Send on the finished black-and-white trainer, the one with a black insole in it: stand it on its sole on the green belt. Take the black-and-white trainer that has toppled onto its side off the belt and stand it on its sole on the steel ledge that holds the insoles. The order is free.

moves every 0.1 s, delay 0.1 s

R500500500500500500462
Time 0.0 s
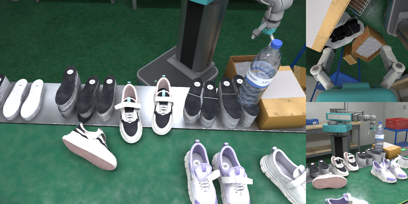C554 R623678461500600500431499572070e609629482

R496500499499498499500
R490500496498494498500
R483500493496489498500
R478499491494486497500
R475499490493484497500
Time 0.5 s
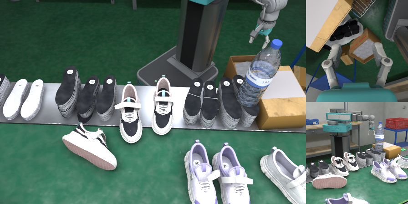C554 R617678458504600495421506561040e602629482

R474498490493484497500
R475498489493484498500
R475498489492484499500
R474497489491484500500
R474497490491485500500
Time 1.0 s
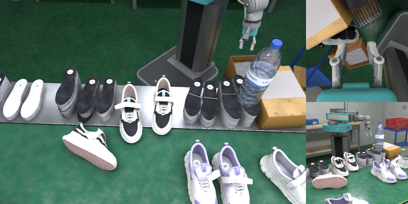C554 R603677452511598483407516533031e587629483

R475497490491485501500
R475497490491485502500
R474496490491485502500
R475496490490485503500
R475495490490485504500
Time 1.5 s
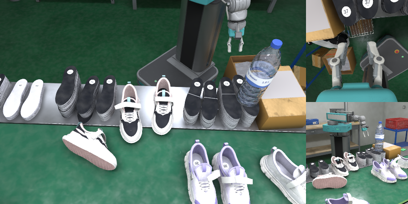C554 R590675447515595472402517505031e576629485

R475495490490486504500
R475495489490486505500
R475495489490486506500
R476494490490487506500
R475494491490487507500
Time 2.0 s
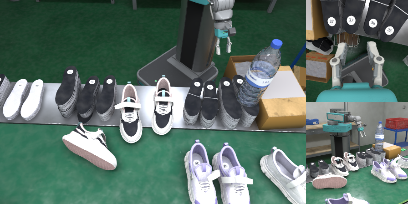C554 R576673441517589458403507475031e564629486

R475494490490487508500
R475493490490488508500
R476493490490488509500
R476493490490488509500
R476493490490489510500
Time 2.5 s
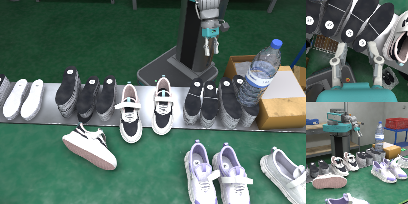C554 R561669435516582445414484451031e551629487

R475492490490489510500
R476492490490490511500
R476492490490490512500
R476492491491490512500
R476492491491491512500
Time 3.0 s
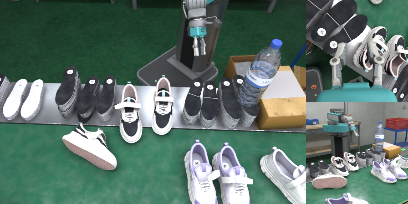C554 R549665430513574434429460441031e543629487

R477492491491491513500
R477492490491492514500
R477491490492492514500
R477491491492492514500
R476491491492493514500
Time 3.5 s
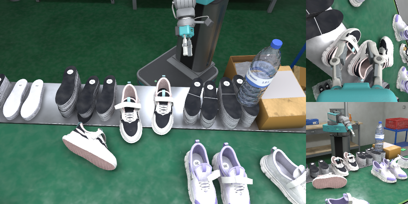C554 R536661424508565424453436440031e535629486

R477491491493494515500
R477491491493494515500
R477490491493494515500
R479491492494495515500
R481491493495496514500
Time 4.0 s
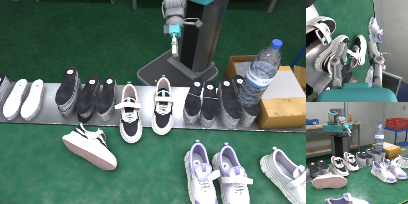C554 R522656419500554416483417447031e526629485

R484492494496496512500
R487494495496497509500
R492497497497499506500
R497498499499500502500
hold
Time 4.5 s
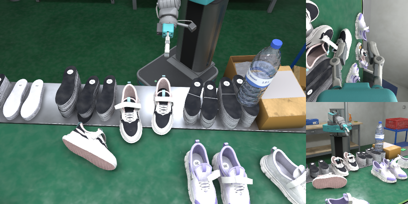C554 R517653416496549413498413451031e523629484

hold
R500500500
R500503500e500503500
R500509500e500509500
R500515500e500515500
R500521500e500519499
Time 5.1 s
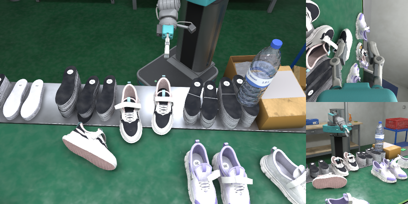C554 R517657416496549413498413451031e523633484

R500525500e500521499
R500528500e500522498
R500527500e500522499
R500526500e500521499
R500525500e500521500
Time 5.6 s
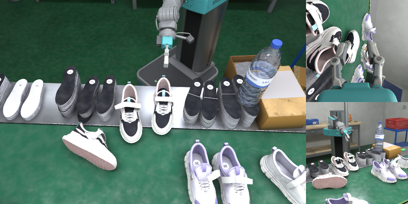C554 R517670416496551414498414449032e523645483

R500525500e500522500
R500525500e500522500
R500525500e500522500
R500524500e500521500
R500524500e500521500
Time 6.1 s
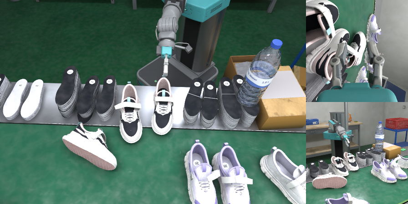C554 R517683416496550414498414450032e523658483

R500525500e500521500
R500525500e500522500
R500524500e500521500
R500522500e500522501
R500516500e500519502
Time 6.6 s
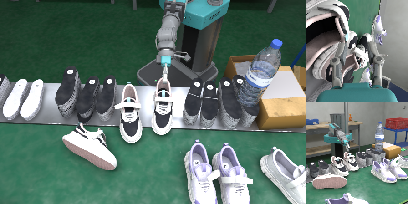C554 R517694416496550414498414450032e523668483

R500509501e500512501
R500503501
R500500500
hold
hold
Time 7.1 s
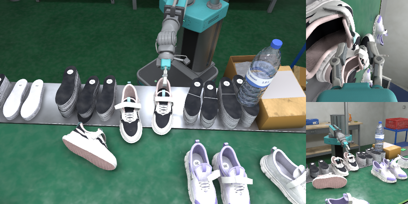C554 R517697416496549413498413451031e523673483

R499504496503500500500
R499508492506499500500
R498511489507499500500
R498512488508500500500
R498511489508500500500
R499509492506500499500
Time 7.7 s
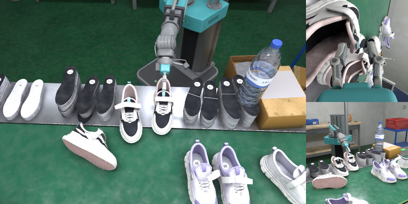C554 R516701412497558419498418442031e522673476

R499505496
R500502499501500500500
R500500500
hold
hold
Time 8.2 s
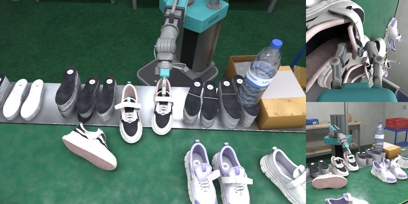C554 R516704410497563422498422438032e521673472

hold
R500500500500500500468
hold
hold
hold
hold
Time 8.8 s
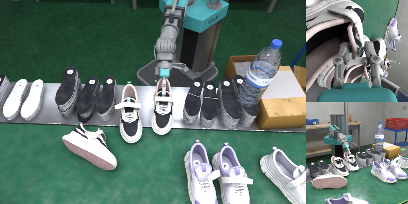C554 R516704410497563422498422437016e521673472

hold
hold
hold
hold
hold
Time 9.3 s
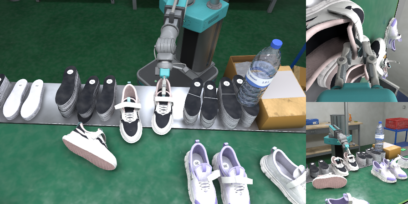C554 R516704410497563422498422438014e521673472

R500497500
R500491500e500491500
R500482500e500484501
R500476501e500479501
R500475501e500478502
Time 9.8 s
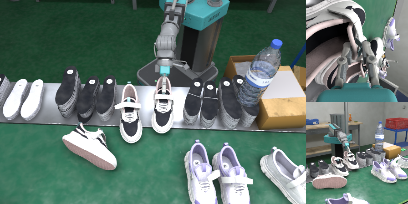C554 R516697410497563422498422437014e521667472

R500478500e500479500
R500486500e500486500
hold
hold
R498500489
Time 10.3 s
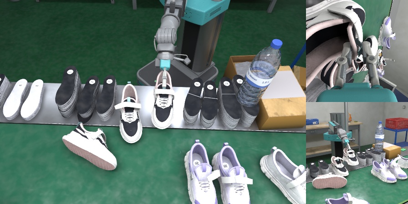C554 R516691410497563422498422437014e521661472

R496500476
R495501462501500500500
R494502455502500501500
R494502452
R494501452501500500500
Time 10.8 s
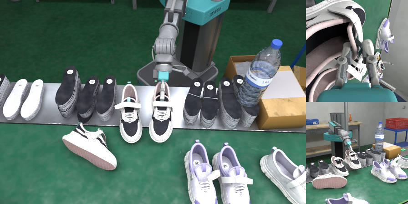C554 R513692389497564424498424436014e518661451

R494501452501500500500
R493501452502501500500
R493501452
R493501452501500501500
R494502452501500501500
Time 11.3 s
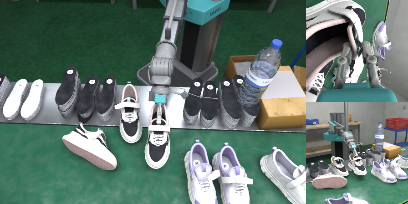C554 R510693365496567426498426433014e516660429

R494502453501500500500
R494501457501500500500
R494501462501500500500
R495500469501501500500
R497500478
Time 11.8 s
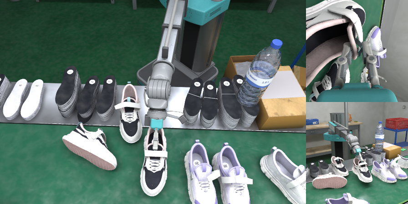C554 R507694339495569428498427431014e512661400

R499499489
R499499497
hold
hold
R501500501
R500505501e500505500
